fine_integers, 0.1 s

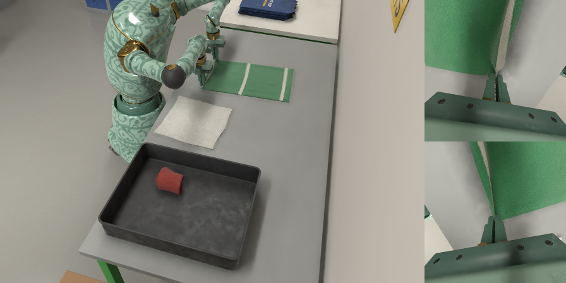R 438 -111 29, 11 1 -99, 99 0 11, 3. L 438 130 27, 11 0 -99, -99 -2 -11, 4. Base. Camera 848 -1438 1063, -18 67 -72, 96 27 1
43755,-11131,2942,21684,21658,1313,282,43784,13005,2680,-21917,21374,-1160,411,0,0,0

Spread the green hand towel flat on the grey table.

43756,-11122,2833,21681,21671,1286,340,43797,13014,2639,-21922,21386,-1139,0,-2644,0,3
